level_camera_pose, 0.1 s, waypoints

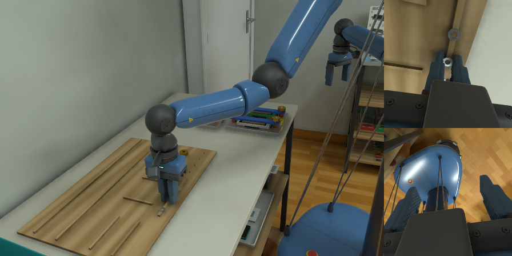R 607 486 1397, 0 100 0, 87 0 50, 94. L -93 542 709, 0 100 0, 92 0 -40, 15. Base. Camera 567, -3 44 90, 100 6 0
R652622599500600500587500550094 L477636427500600500592500460015 B500500500

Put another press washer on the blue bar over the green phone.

L477635427500600500592500460010
